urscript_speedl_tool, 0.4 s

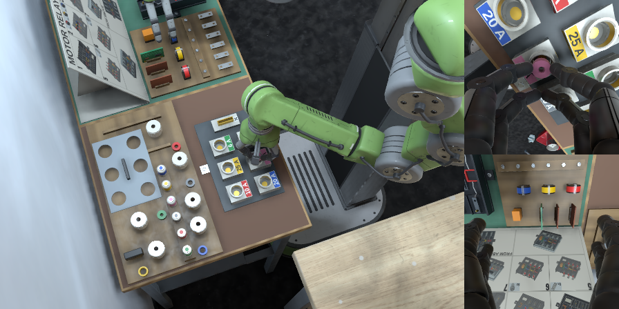R -177 1052 805, 0 100 0, 33 0 -94, 126, tips 18 -74 147, 18 74 147, -18 74 147, -18 -74 147. L 74 1207 500, 0 100 0, -98 0 19, 18, tips 18 16 146, 18 -18 146, -18 -7 144, -18 8 144. Base. Camera 1261, 1 93 37, 100 -1 0

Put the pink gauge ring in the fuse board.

speedl(in_tool([0.000, 0.000, 0.000, 0.00, 0.00, 0.00]), a=5) # right
rq_move(0) # right
set_thumb([0.000, 0.000, 0.000]) # right
set_index([0.000, 0.000, 0.000]) # right
set_middle([0.000, 0.000, 0.000]) # right
set_ring([0.000, 0.000, 0.000]) # right
speedl(in_tool([0.000, 0.000, 0.000, 0.00, 0.00, 0.00]), a=5) # left
rq_move(208) # left
set_thumb([0.000, 0.019, 0.003]) # left
set_index([0.000, -0.020, 0.005]) # left
set_middle([0.000, -0.008, 0.000]) # left
set_ring([0.000, 0.008, 0.000]) # left
set_base([0.000, 0.000, 0.000])
